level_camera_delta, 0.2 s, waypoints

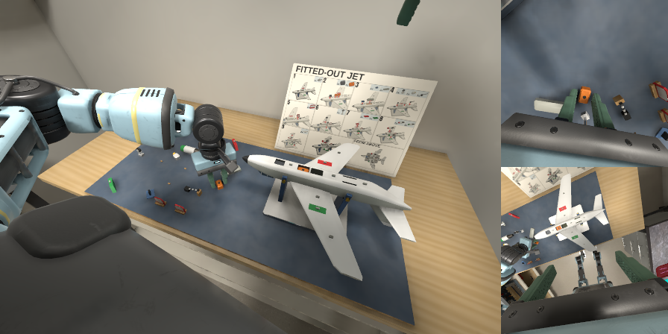R 207 28 210, 0 100 0, 88 0 -48, 110. L -98 458 376, 0 100 0, -90 -1 -43, 28. Base. Head 29 46. Camera 491, 0 72 69, 100 0 0

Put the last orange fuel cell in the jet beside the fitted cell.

R500500500 L500502500 B500500500 E500499
